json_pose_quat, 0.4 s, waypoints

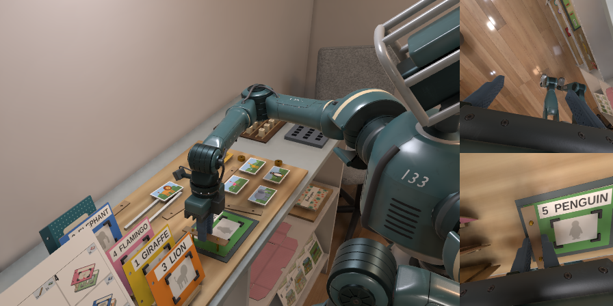R 408 -271 60, 0 0 -100, -69 -72 0, 19. L 393 339 265, 0 0 -100, 0 -100 0, 110. Base. Camera 633 662 827, -25 -83 -49, -96 28 2
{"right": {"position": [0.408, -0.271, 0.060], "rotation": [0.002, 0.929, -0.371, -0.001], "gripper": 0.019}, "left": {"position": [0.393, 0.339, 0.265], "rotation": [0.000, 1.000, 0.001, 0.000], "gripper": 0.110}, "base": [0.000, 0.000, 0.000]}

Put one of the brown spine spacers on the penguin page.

{"right": {"position": [0.407, -0.269, 0.059], "rotation": [0.002, 0.929, -0.371, 0.000], "gripper": 0.000}, "base": [-0.001, 0.000, 0.000]}
